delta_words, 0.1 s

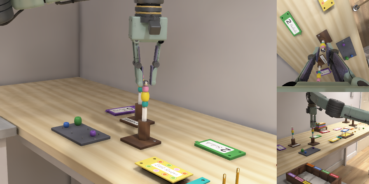R 24 176 919, 0 100 0, -98 0 -18, 20. Camera 343, 1 23 97, 100 -3 0

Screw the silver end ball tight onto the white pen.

R right 0 ccw 27
